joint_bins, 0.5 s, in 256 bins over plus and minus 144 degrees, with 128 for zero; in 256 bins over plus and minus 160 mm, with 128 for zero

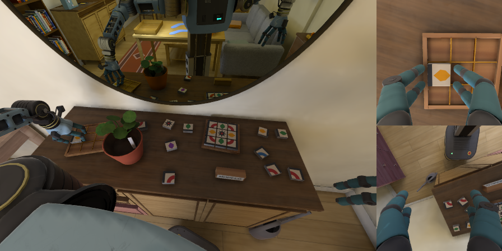R joints -12 113 19 127 -68 81 132, 364 -303 231, 0 0 -100, 0 100 0, 112, tips 19 -66 131, 19 66 131, -19 66 131, -19 -66 131. L joints 88 117 -112 90 -91 53 -80, 245 676 36, 19 13 -97, 59 -81 0, 53, tips 19 34 131, 19 -34 131, -19 -36 131, -19 36 131. Torso joints 801. Base. Head 26 50. Camera 121 35 587, 58 28 -77, 44 -90 0

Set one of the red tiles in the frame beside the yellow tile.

128 128 128 128 128 128 128 255 128 128 128 128 128 128 128 128 128 128 128 128 127 125 133 125 130 137 131 148 128 133 128 128 124 128 128 124 128 128 132 128 128 128 128 128 128 128
